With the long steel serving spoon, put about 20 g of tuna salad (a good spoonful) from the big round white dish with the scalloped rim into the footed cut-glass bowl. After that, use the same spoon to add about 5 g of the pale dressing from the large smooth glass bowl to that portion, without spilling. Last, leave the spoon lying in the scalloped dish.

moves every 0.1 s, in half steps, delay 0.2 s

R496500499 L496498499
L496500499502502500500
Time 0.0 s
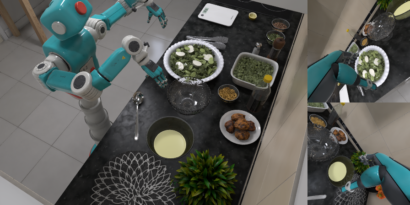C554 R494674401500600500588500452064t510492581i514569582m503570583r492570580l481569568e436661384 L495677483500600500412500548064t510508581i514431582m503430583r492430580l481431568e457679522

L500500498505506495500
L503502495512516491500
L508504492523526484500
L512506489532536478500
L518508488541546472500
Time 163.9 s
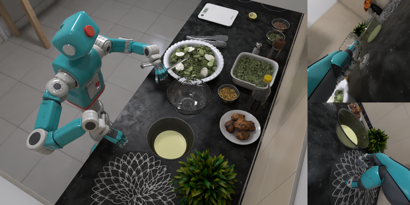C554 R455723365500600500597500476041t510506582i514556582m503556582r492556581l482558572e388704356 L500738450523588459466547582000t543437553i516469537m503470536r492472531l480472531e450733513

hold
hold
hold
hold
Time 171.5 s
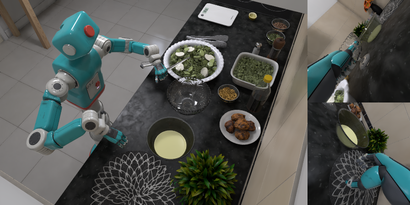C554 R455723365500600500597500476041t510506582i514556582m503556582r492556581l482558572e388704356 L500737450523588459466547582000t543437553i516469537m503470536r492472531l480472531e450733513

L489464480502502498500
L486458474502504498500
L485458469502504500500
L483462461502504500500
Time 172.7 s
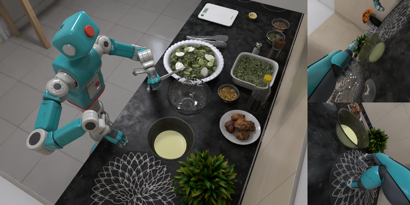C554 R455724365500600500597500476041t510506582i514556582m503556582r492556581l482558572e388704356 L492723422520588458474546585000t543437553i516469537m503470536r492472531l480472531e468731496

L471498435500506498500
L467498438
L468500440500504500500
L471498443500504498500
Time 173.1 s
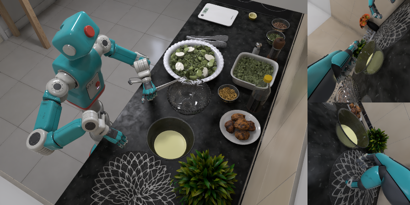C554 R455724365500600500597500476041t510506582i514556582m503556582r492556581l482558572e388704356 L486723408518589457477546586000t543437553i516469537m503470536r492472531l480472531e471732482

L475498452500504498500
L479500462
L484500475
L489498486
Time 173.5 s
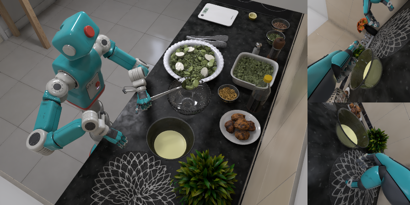C554 R455724364500600500597500476041t510506582i514556582m503556582r492556581l482558572e387704356 L480723396517589457480546586000t543437553i516469537m503470536r492472531l480472531e470733470

L495498495
hold
hold
hold
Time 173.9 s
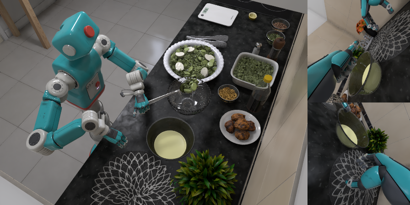C554 R455724364500600500597500476041t510506582i514556582m503556582r492556581l482558572e388704356 L479723393517588457480546586000t543437553i516469537m503470536r492472531l480472531e469732466

hold
hold
L499498506
hold
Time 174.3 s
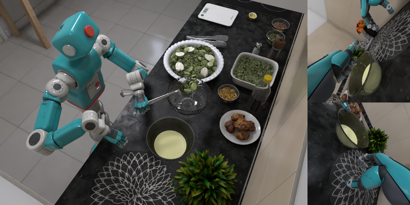C554 R455724364500600500597500476041t510506582i514556582m503556582r492556581l482558572e388704356 L479723393517588456480546586000t543437553i516469537m503470536r492472531l480472531e469732466

hold
hold
hold
hold
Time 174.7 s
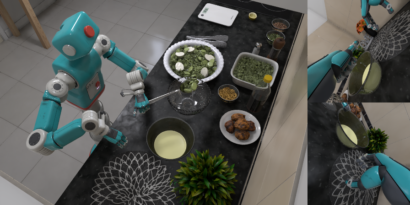C554 R455724364500600500597500476041t510506582i514556582m503556582r492556581l482558572e388704356 L479723393517588456480546586000t543437553i516469537m503470536r492472531l480472531e469733466

hold
hold
hold
hold
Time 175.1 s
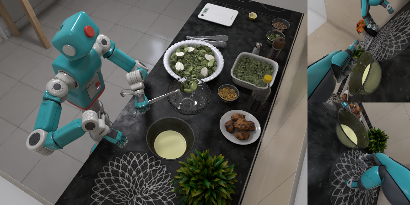C554 R455724364500600500597500476041t510506582i514556582m503556582r492556581l482558572e388704356 L479723393517588456480546586000t543437553i516469537m503470536r492472531l480472531e469733466

hold
hold
hold
hold
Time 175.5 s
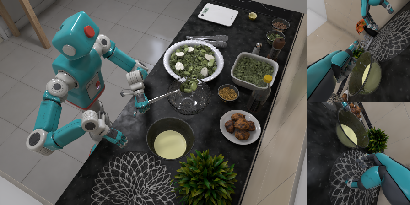C554 R455724364500600500597500476041t510506582i514556582m503556582r492556581l482558572e388704356 L479723393517588456480546586000t543437553i516469537m503470536r492472531l480472531e469733466

hold
hold
hold
hold
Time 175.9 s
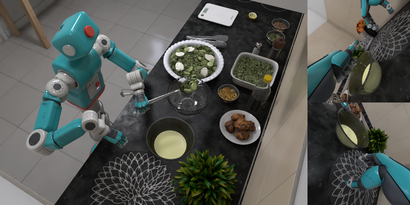C554 R455724364500600500597500476041t510506582i514556582m503556582r492556581l482558572e388704356 L479723393517588456480546586000t543437553i516469537m503470536r492472531l480472531e469733466

hold
hold
hold
hold
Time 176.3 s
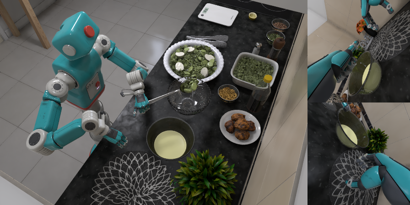C554 R455724364500600500597500476041t510506582i514556582m503556582r492556581l482558572e388704356 L479723393517588456480546586000t543437553i516469537m503470536r492472531l480472531e469733466

hold
hold
hold
hold
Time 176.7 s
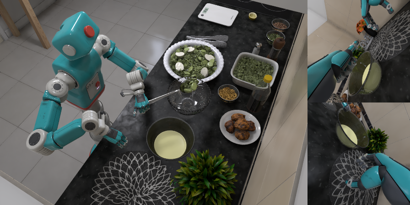C554 R455724364500600500597500476041t510506582i514556582m503556582r492556581l482558572e388704356 L479723393517588456480546586000t543437553i516469537m503470536r492472531l480472531e469733466

hold
hold
hold
hold
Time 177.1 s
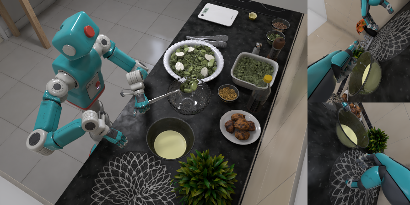C554 R455724364500600500597500476041t510506582i514556582m503556582r492556581l482558572e388704356 L479723393517588456480546586000t543437553i516469537m503470536r492472531l480472531e469733466

hold
hold
hold
hold
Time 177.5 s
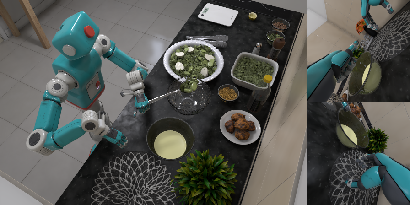C554 R455724364500600500597500476041t510506582i514556582m503556582r492556581l482558572e388704356 L479723393517588456480546586000t543437553i516469537m503470536r492472531l480472531e469733466

hold
hold
hold
hold
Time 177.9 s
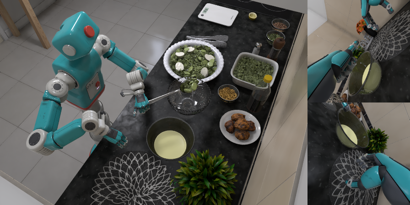C554 R455724364500600500597500476041t510506582i514556582m503556582r492556581l482558572e388704356 L479723393517588456480546586000t543437553i516469537m503470536r492472531l480472531e469733466

hold
hold
hold
hold
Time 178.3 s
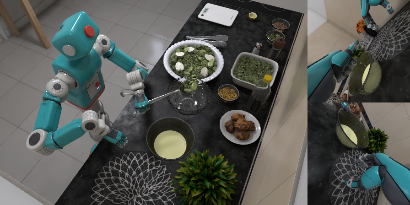C554 R455724364500600500597500476041t510506582i514556582m503556582r492556581l482558572e388704356 L479723393517588456480546586000t543437553i516469537m503470536r492472531l480472531e469733466

hold
hold
hold
hold
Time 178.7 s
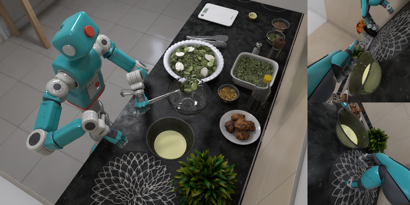C554 R455724364500600500597500476041t510506582i514556582m503556582r492556581l482558572e388704356 L479723393517588456480546586000t543437553i516469537m503470536r492472531l480472531e469733466

hold
hold
hold
hold
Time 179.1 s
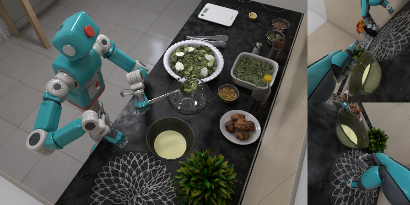C554 R455724364500600500597500476041t510506582i514556582m503556582r492556581l482558572e388704356 L479723393517588456480546586000t543437553i516469537m503470536r492472531l480472531e469733466

hold
hold
hold
hold
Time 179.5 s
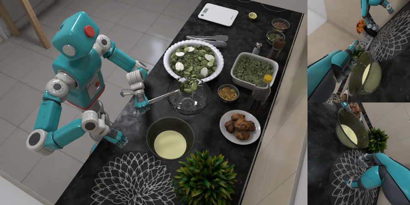C554 R455724364500600500597500476041t510506582i514556582m503556582r492556581l482558572e388704356 L479723393517588456480546586000t543437553i516469537m503470536r492472531l480472531e469733466

hold
L498496502498502502500
L498492500498500509500
L498484498493498516500
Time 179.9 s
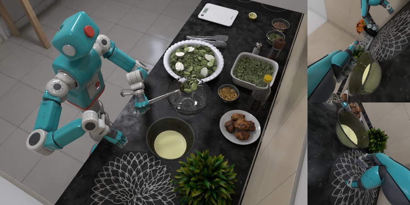C554 R455724364500600500597500476041t510506582i514556582m503556582r492556581l482558572e388704356 L479723393516588456480546586000t543437553i516469537m503470536r492472531l480472531e469733466

L499478496489498523500
L503470495486498528500
L505460495485496532500
L509452496485494532500e513480487
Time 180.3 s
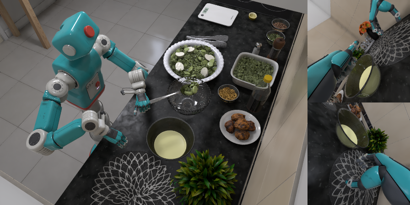C554 R455724364500600500597500476041t510506582i514556582m503556582r492556581l482558572e388704356 L478720392504587451472548583000t543437553i516469537m503470536r492472531l480472531e469732465

L511448495483494533500e516474490
L518444496482492531500e519468496
L520440499482492531500e519468492
L525438502482492531500e516470488
